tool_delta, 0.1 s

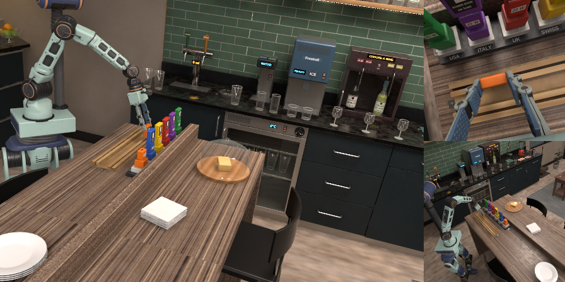R -249 748 1901, 34 94 -9, -28 0 -96, 49. Base. Camera 842, 5 39 92, 99 -12 0

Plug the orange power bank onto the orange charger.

R514510471500500500491 B500500500
